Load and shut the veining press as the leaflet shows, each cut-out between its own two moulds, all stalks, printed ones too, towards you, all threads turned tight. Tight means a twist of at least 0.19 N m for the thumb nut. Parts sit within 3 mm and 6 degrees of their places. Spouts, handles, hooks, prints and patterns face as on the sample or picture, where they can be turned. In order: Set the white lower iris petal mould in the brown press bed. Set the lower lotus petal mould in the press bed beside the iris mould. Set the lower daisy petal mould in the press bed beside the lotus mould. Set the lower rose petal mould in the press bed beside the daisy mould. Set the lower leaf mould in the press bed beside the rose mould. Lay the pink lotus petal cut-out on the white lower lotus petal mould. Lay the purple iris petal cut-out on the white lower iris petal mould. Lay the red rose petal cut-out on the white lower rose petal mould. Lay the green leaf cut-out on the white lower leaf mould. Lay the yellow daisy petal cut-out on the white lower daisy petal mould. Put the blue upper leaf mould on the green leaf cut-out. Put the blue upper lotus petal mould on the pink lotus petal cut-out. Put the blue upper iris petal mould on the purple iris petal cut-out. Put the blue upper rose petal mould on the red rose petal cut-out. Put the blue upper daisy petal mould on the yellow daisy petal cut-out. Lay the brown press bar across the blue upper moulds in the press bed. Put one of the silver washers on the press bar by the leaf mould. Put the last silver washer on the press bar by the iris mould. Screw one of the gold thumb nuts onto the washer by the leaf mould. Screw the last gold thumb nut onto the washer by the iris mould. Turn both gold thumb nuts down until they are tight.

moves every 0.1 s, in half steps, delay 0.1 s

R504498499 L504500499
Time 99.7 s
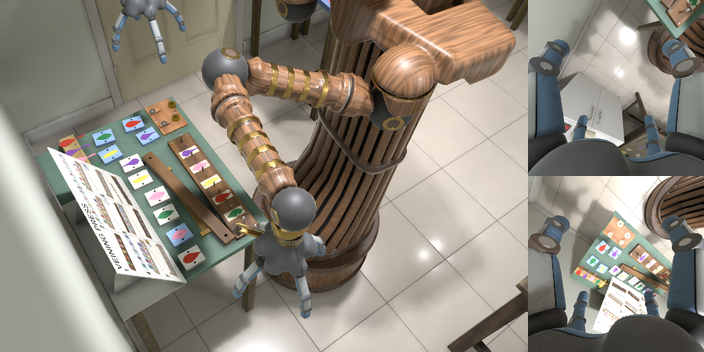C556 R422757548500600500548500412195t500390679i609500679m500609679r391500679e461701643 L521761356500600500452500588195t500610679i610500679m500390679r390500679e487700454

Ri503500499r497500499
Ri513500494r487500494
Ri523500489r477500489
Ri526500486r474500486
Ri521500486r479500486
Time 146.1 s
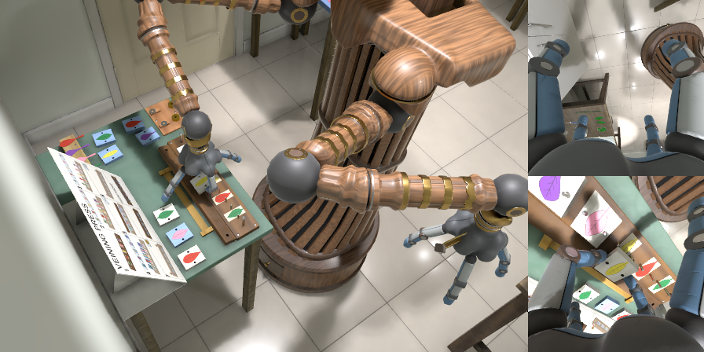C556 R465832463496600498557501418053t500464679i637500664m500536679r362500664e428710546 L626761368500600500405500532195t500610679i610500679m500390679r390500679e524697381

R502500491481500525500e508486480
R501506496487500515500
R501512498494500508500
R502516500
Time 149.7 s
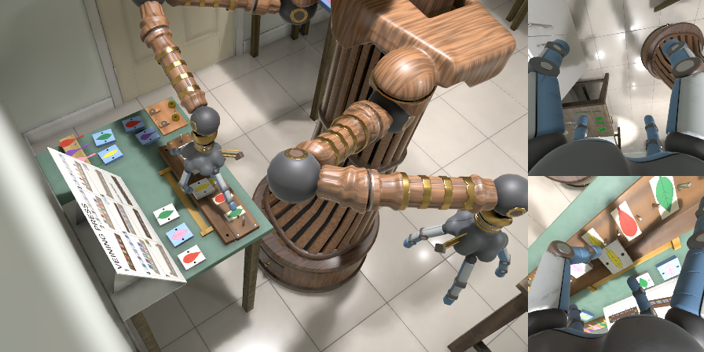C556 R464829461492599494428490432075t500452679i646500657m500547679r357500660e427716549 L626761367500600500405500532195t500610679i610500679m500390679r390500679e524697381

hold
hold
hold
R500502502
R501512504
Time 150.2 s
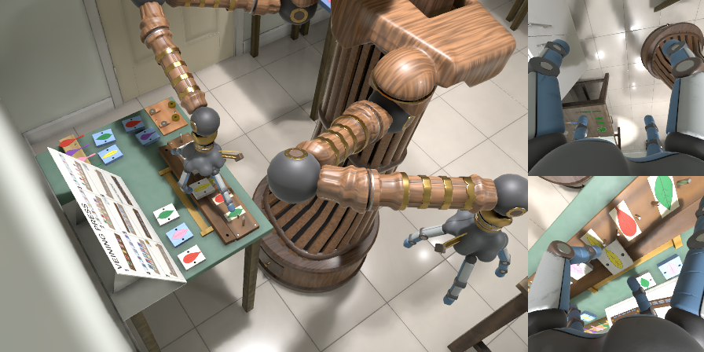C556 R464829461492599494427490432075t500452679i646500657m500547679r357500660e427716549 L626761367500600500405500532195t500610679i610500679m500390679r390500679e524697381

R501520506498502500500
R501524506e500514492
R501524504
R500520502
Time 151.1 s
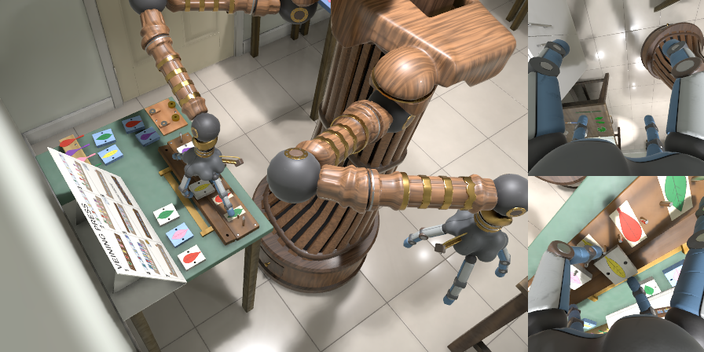C556 R464837461492599494427490433075t500452679i646500657m500547679r357500660e426721548 L626761368500600500405500532195t500610679i610500679m500390679r390500679e524697381

hold
Rt500506500m500494500
Rt500501499m500497499
Rt500503499i497500502m500495498r502500502
Ri495500505r505500504
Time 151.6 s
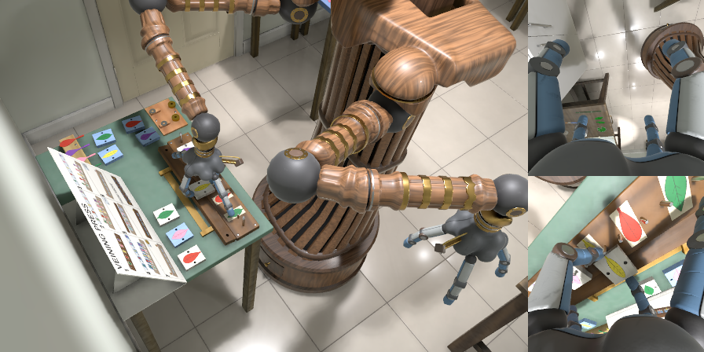C556 R464837461491599494427490433066t500457679i646500657m500542680r354500658e426721548 L625761368500600500405500532195t500610679i610500679m500390679r390500679e524697381

R502492501i494500505r506500505
R502478501i494500505r506500504
R501470504i498500501r504500503
R501470504
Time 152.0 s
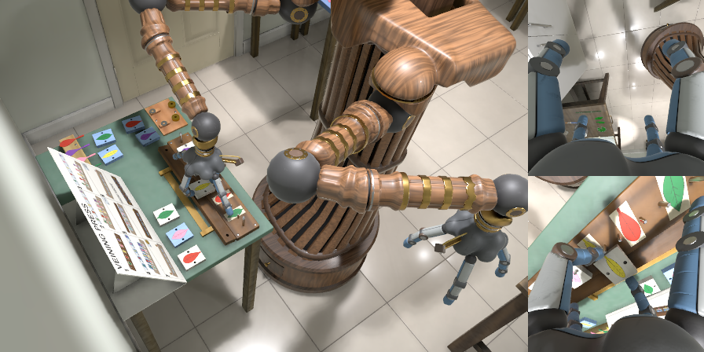C556 R465834461491599494427489433065t500457679i635500666m500542679r362500663e426718549 L625761367500600500405500532195t500610679i610500679m500390679r390500679e524697381

R500476502
hold
hold
hold
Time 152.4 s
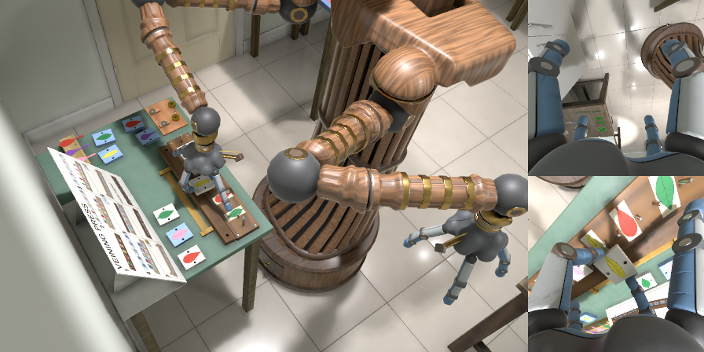C556 R464830461491599494427489433065t500457679i635500667m500542679r363500664e426717549 L626761368500600500405500532195t500610679i610500679m500390679r390500679e524697381

hold
R507488511501500498500
R515478521505502495500e500484510
R525486537510502490500e500492510
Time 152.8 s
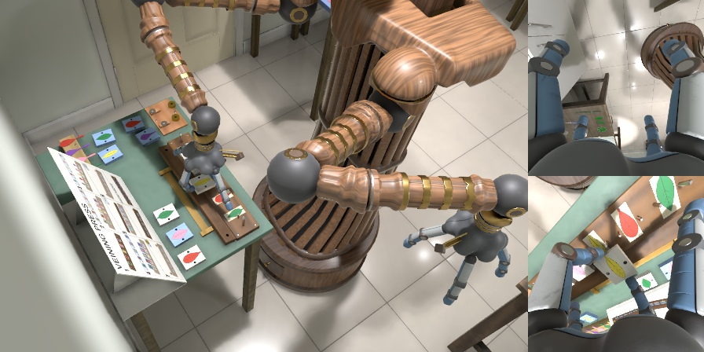C556 R466828463493600495426492433065t500457679i635500667m500542679r363500664e426715551 L625761367500600500405500532195t500610679i610500679m500390679r390500679e524697381

R531502544511500485500e497508515
R522514532507500488500
R510516516
R503510505501500498500
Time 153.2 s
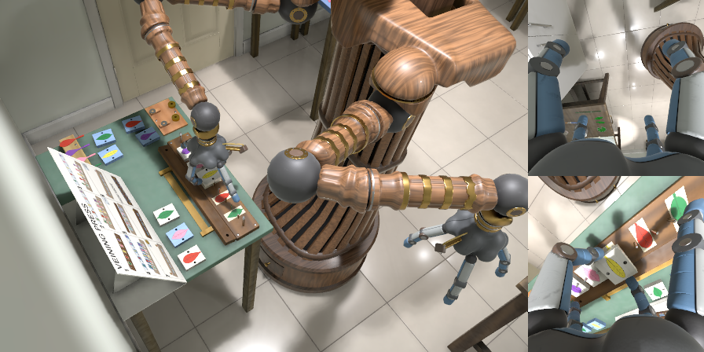C556 R471830470501600501426501433065t500457679i635500667m500542679r363500664e426717553 L625761368500600500405500532195t500610679i610500679m500390679r390500679e524697381

hold
hold
hold
R501500504
R501504504
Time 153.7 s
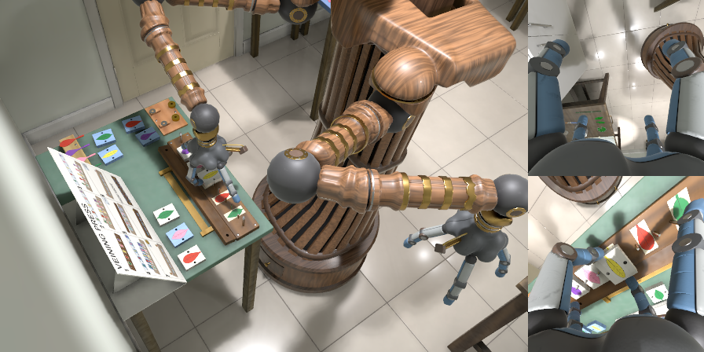C556 R471831470501600501426502433065t500457679i635500667m500542679r363500664e426718553 L626761367500600500405500532195t500610679i610500679m500390679r390500679e524697381

R502510501
R502516501
R500522502
R500524502
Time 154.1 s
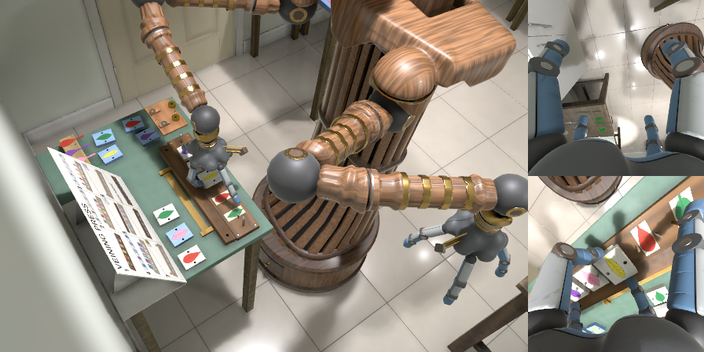C556 R471834470501600501426502433065t500457679i635500667m500542679r363500664e426720552 L625761367500600500405500532195t500610679i610500679m500390679r390500679e524697381

R500520502
R501512504e501504494
R501506504
hold
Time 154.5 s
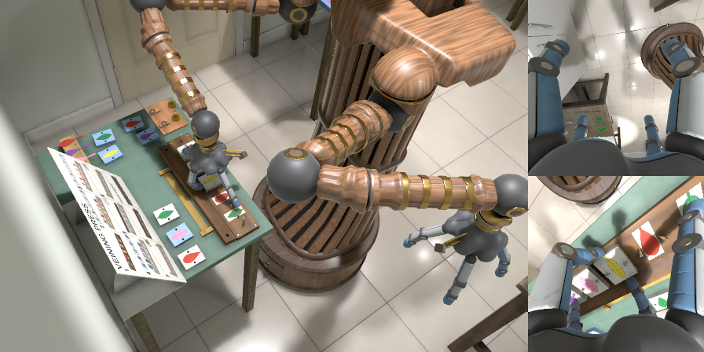C556 R471838470501600501426502433065t500457679i635500667m500542679r363500664e426722551 L625761367500600500405500532195t500610679i610500679m500390679r390500679e524697381

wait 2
Ri505500496m500498500r501500501
Rt500501500i502500499m500499500r500500501
Rt500499500i501500500m500501500r500500499
Rt500498500m500501500r500500499
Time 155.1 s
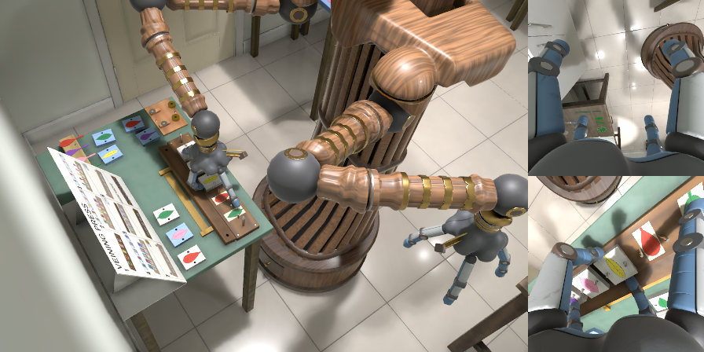C556 R471838470501600501426502433066t500457679i636500666m500542679r362500664e426722551 L625761368500600500405500532195t500610679i610500679m500390679r390500679e524697381

Rt500498500i499500501m500502500r500500499
Rt500498500m500503500
Rt500496500m500505500
Rt500497500m500506500
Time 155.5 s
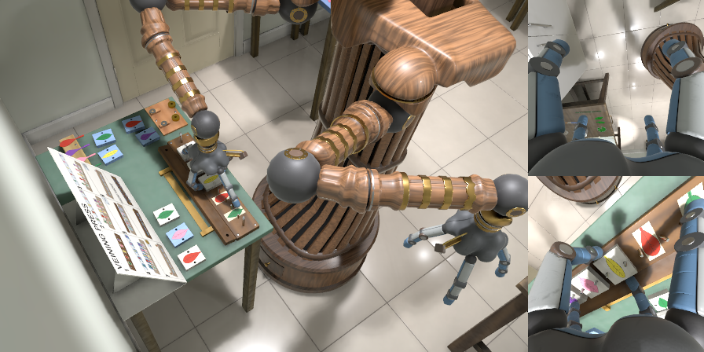C556 R471838470501600501426502433072t500453679i635500667m500544679r363500664e425722551 L625761368500600500405500532195t500610679i610500679m500390679r390500679e524697381

Rm500505500
Ri502500498r498500499
R500496502i506500495m500499500r495500497
R502482500500496500500t500501499i508500493m500499500r494500496
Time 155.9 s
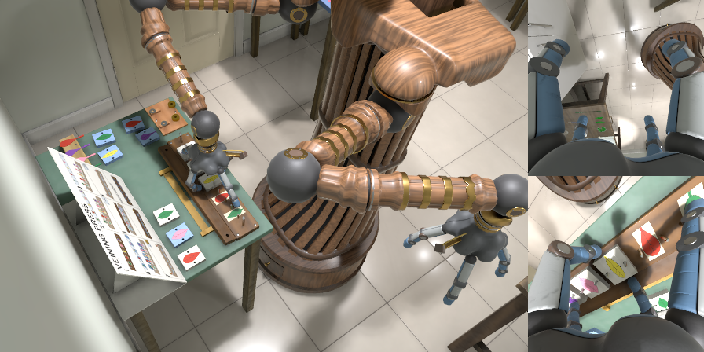C556 R471838470501600501426502433078t500452680i637500665m500549679r360500662e426722551 L625761367500600500405500532195t500610679i610500679m500390679r390500679e524697381

R501468494500490500500i508500493r495500496
R496466474500464500500r497500497
R494474454500434498500i504500497r498500498e506490466
R493482442500420498500e511498448
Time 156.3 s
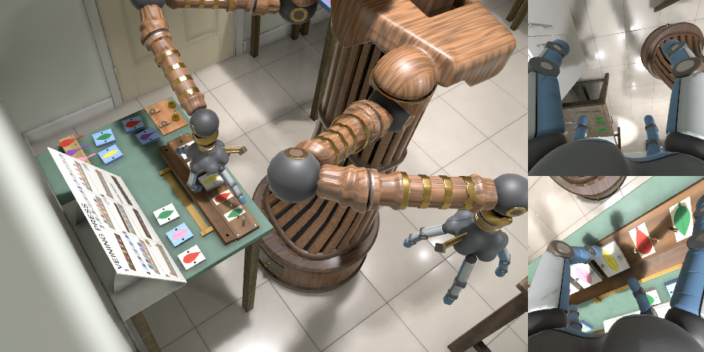C556 R470831464502600502447502415076t500453679i645500658m500548679r355500658e426719548 L626761368500600500405500532195t500610679i610500679m500390679r390500679e524697381

R492488438500416498500r499500499e512506444
R494492438500416498500e511510448
R494492438500416498500e512516446
R492494438500414500500e515518441
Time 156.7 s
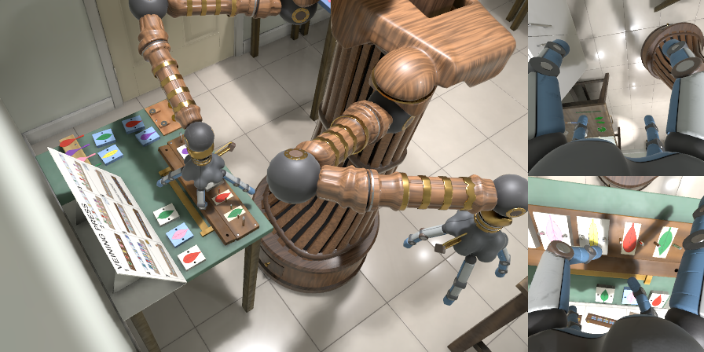C556 R468829450502600503508503400076t500453679i646500657m500548679r354500658e429720536 L625761367500600500405500532195t500610679i610500679m500390679r390500679e524697381

R492496438500414500500e516520443
R492498440500416500500e516518447
R492498438500416500500e520514444
R494498438500414500500e522514444
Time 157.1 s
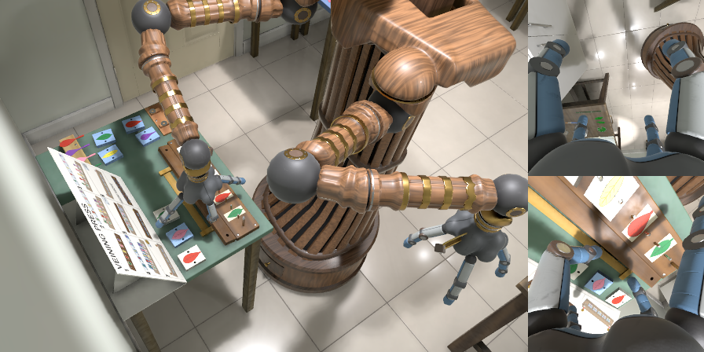C556 R466829436501600505567503426076t500453679i646500658m500548679r354500657e432723524 L625761367500600500405500532195t500610679i610500679m500390679r390500679e524697381

R493498436500412500500e524516443
R491498436500412502500e526520443
R491500436500412502500e527520447
R493502436500412502500e530520444
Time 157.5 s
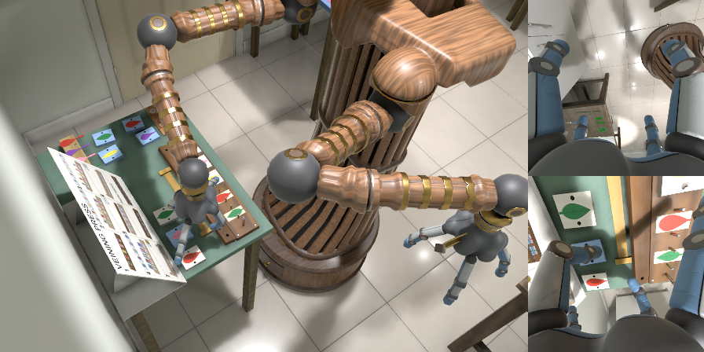C556 R464829421498600506599503484076t500453679i646500658m500548679r354500657e438727512 L626761367500600500405500532195t500610679i610500679m500390679r390500679e524697381

R493504436500412502500e531518448
R492506438499412502500e531518448
R494512446499420504500e527520459
R494516454499434502500e524524464
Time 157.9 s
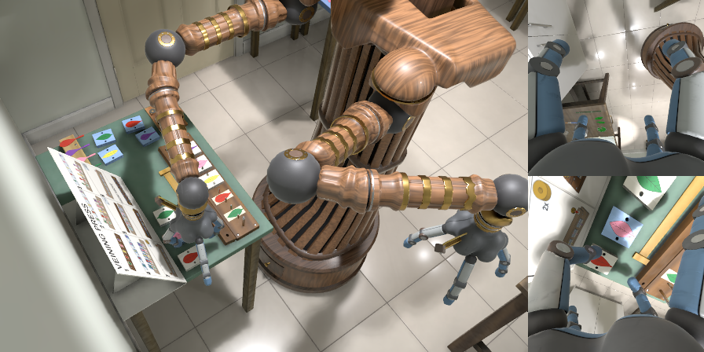C556 R462831407494600504588504547076t500453679i646500658m500548679r354500657e444730502 L625761367500600500405500532195t500610679i610500679m500390679r390500679e524697381

R495520468499454502500e517522476
R497518480497472503500
R501514494496486501500
R500504502498496500500
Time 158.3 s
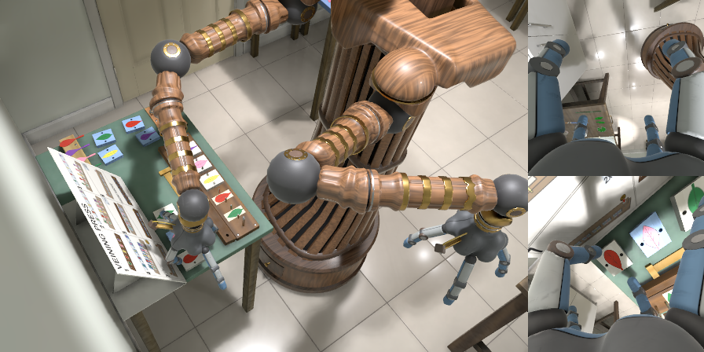C556 R461835402492600502574504568076t500453679i646500658m500548679r354500657e447734498 L625761367500600500405500532195t500610679i610500679m500390679r390500679e524697381

hold
hold
R502512501
R500526502
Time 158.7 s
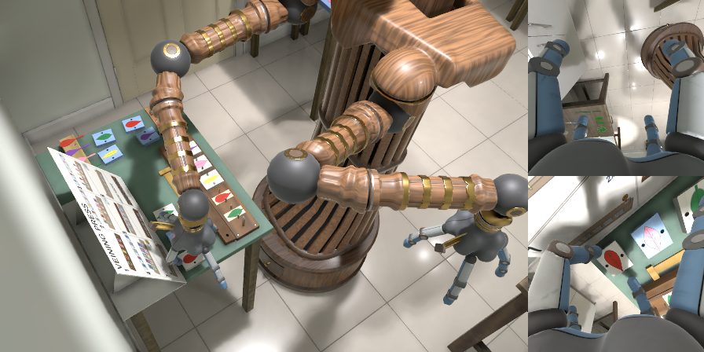C556 R461836402492600502574505568076t500453679i646500658m500548679r354500657e447735498 L626761368500600500405500532195t500610679i610500679m500390679r390500679e524697381

R500528502
R500518502
R505510505500500500500
R508500506501500498500
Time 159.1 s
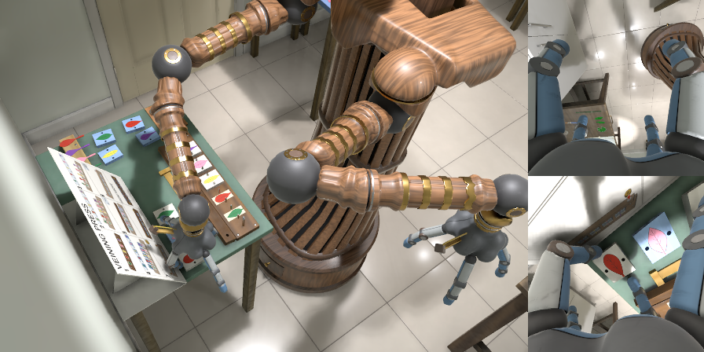C556 R462841402492600502574505568076t500453679i646500658m500548679r354500657e447738498 L625761367500600500405500532195t500610679i610500679m500390679r390500679e524697381

R508496506
R506496507501500498500
R503500505503500497500
R498504500503500497500
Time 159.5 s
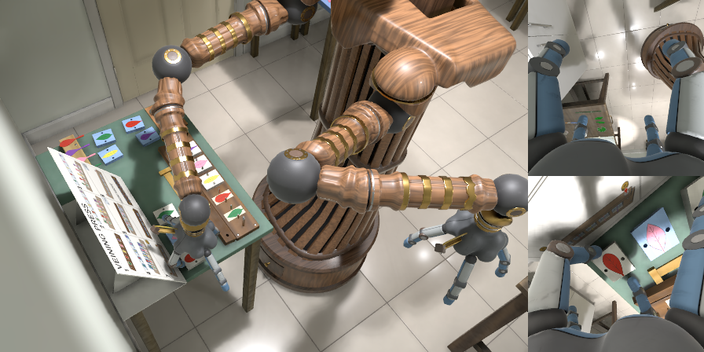C556 R463841403494600504574502568076t500453679i646500658m500548679r354500657e447738498 L626761368500600500405500532195t500610679i610500679m500390679r390500679e524697381

R498506500
R499506502501502498500
hold
R501500504500500500500
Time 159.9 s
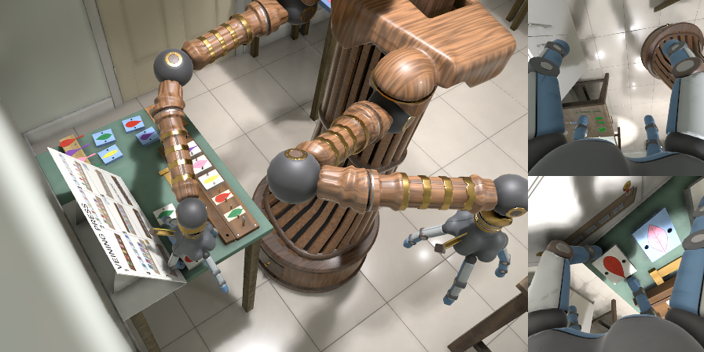C556 R462843402496600505574500567076t500453679i646500658m500548679r354500657e448740497 L625761367500600500405500532195t500610679i610500679m500390679r390500679e524697381

hold
hold
Rt500502500m500497500
Rt500504500m500495500
Rt500504500
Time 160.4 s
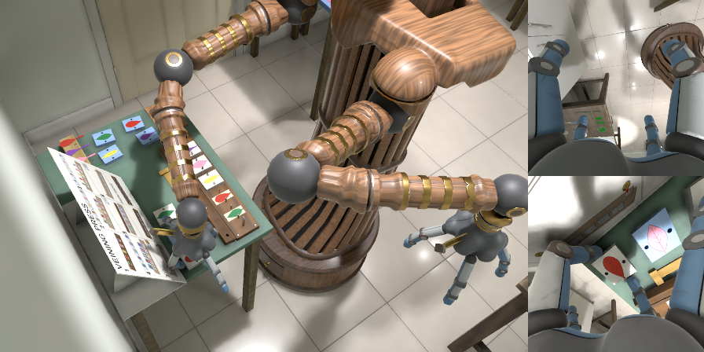C556 R462843402495600505574500567072t500454679i646500658m500546679r354500657e448740497 L625761367500600500405500532195t500610679i610500679m500390679r390500679e524697381

Rt500504500m500495500
Rt500504500m500495500
Rt500499500m500499500
Rt500501499i498500501m500497499r502500502
Ri497500503r505500504
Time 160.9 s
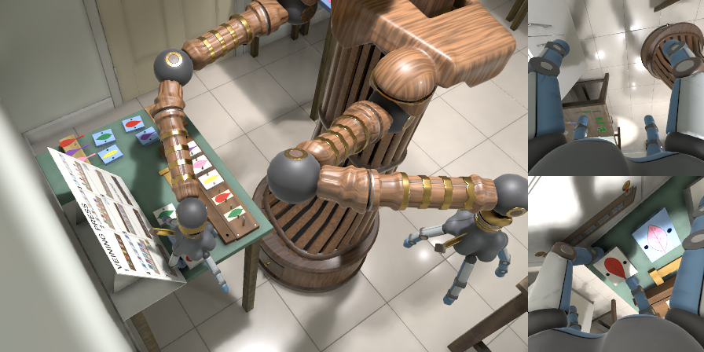C556 R462843403496600505574500567066t500456679i645500658m500542679r355500658e448740497 L626761368500600500405500532195t500610679i610500679m500390679r390500679e524697381

R500496502t500503499i496500503m500497499r506500505e506496490
R500484502i494500505r506500505
R502472501
R500466502i496500503r503500502
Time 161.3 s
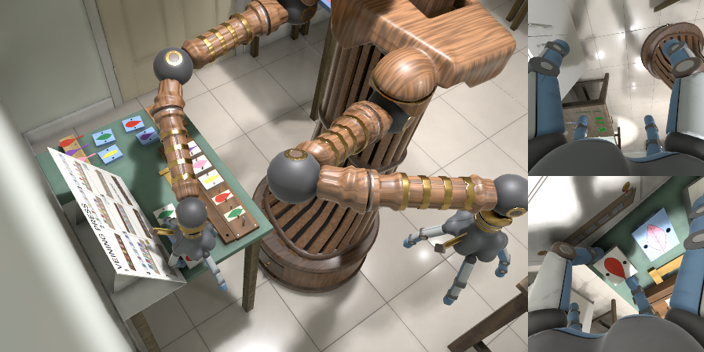C556 R462840402496600505574500567065t500457678i639500663m500542679r361500663e448738497 L625761367500600500405500532195t500610679i610500679m500390679r390500679e524697381

R501470504
R500482502
hold
hold
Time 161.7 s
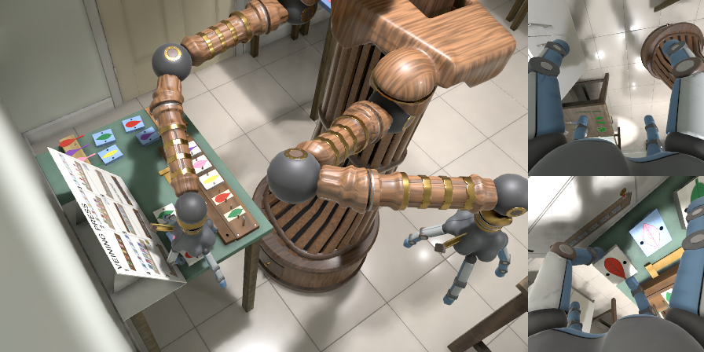C556 R462836402495600505574500567065t500457678i637500665m500542679r363500664e447736497 L625761368500600500405500532195t500610679i610500679m500390679r390500679e524697381

hold
R506482515
R512466532
R523462564e471464542
